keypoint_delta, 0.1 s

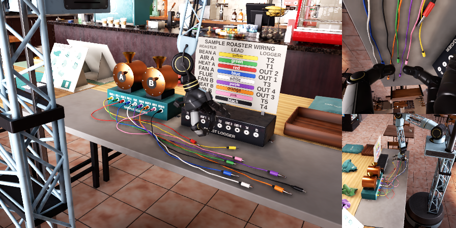R 158 475 1049, 39 91 -16, 55 -9 83, 17, tips 0 -21 158, 30 125 157, 0 19 160, -30 124 157. Base. Camera 586, 1 36 93, 100 -3 0

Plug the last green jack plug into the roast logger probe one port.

R524525487502500504497501497t500500500i500500500m500500500r500500500 B500500500
